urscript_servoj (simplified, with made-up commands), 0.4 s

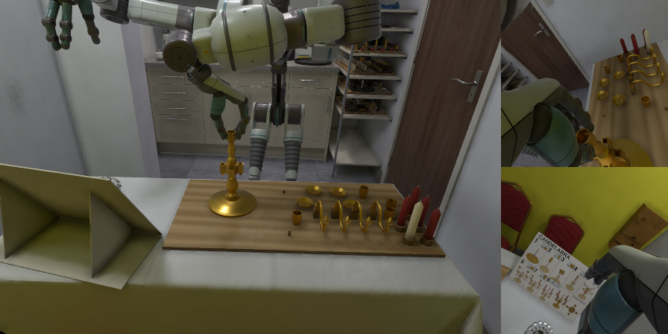R joints 33 97 14 113 89 -73 26, 605 -510 490, 0 0 -100, 100 0 0, 119, tips 21 -14 152, 30 130 154, 6 130 155. L joints 122 6 -101 85 112 -114 -155, 623 -86 256, 1 1 -100, 57 -82 0, 17, tips 21 -40 153, 35 -77 155, 9 -77 154. Torso joints 453. Base. Camera 1419 96 565, -88 -14 -46, -16 99 1
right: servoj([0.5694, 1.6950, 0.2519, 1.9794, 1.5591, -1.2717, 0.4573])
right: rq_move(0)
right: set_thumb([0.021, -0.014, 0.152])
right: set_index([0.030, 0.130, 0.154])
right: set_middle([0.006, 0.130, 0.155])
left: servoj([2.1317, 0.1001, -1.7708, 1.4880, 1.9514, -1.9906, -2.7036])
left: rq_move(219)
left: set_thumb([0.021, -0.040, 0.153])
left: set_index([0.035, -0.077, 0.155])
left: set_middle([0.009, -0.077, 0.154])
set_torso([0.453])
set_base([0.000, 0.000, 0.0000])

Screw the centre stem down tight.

right: servoj([0.5677, 1.6968, 0.2519, 1.9796, 1.5603, -1.2708, 0.4580])
left: servoj([2.1197, 0.1056, -1.7532, 1.4826, 1.9566, -1.9970, -2.6686])
left: rq_move(215)
left: set_thumb([0.021, -0.039, 0.152])
left: set_index([0.035, -0.078, 0.155])
left: set_middle([0.009, -0.078, 0.154])
set_torso([0.452])
set_base([0.000, 0.000, 0.0003])
